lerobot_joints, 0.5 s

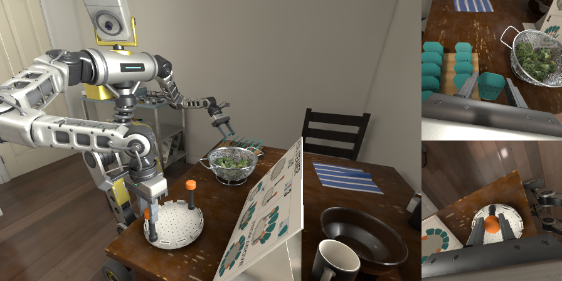R joints 60 54 -75 91 73 -81 133, 456 -297 113, -1 0 -100, -99 12 1, 30. L joints -24 40 12 124 40 -54 3, 399 334 134, 68 -14 -71, -20 -98 1, 57. Torso joints 463. Base. Camera 796 -573 484, -46 81 -37, 87 49 1
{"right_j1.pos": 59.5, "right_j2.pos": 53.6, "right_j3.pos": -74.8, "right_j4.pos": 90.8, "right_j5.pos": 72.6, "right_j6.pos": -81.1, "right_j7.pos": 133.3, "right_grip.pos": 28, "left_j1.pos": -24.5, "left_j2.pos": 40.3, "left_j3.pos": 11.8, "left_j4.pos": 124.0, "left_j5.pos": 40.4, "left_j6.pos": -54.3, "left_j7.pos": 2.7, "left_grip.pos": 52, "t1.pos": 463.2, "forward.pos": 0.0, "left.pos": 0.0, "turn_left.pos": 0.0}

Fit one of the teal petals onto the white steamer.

{"right_j1.pos": 59.6, "right_j2.pos": 53.5, "right_j3.pos": -74.7, "right_j4.pos": 90.5, "right_j5.pos": 73.0, "right_j6.pos": -81.2, "right_j7.pos": 133.0, "right_grip.pos": 0, "left_j1.pos": -18.4, "left_j2.pos": 46.0, "left_j3.pos": 5.8, "left_j4.pos": 125.8, "left_j5.pos": 49.6, "left_j6.pos": -55.7, "left_j7.pos": -2.8, "left_grip.pos": 48, "t1.pos": 463.2, "forward.pos": -0.1, "left.pos": 0.0, "turn_left.pos": 0.0}
